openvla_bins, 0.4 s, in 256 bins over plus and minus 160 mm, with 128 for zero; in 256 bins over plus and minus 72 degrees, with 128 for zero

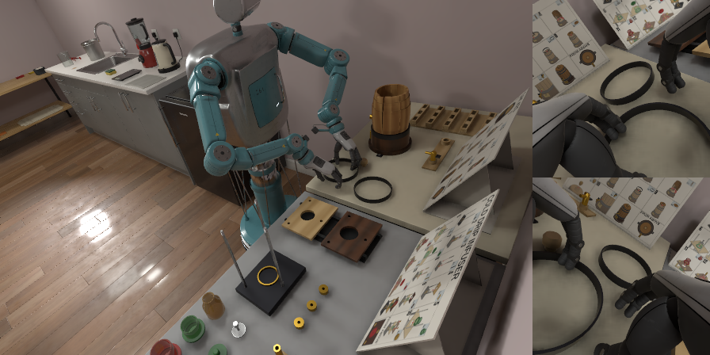R 246 15 1218, 32 63 71, 79 23 -56, 52, tips 19 17 124, 24 84 125, 4 85 125. L 324 -54 1281, 6 87 49, -68 -32 66, 59, tips 15 -11 124, 21 -84 126, 4 -85 125. Base. Camera 1575, -21 -77 -60

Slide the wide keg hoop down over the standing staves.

123 134 125 128 128 128 139 128 128 128 128 128 128 128 128 128 134 124 133 128 128 128 156 128 128 128 128 128 128 128 128 128 128 128 128
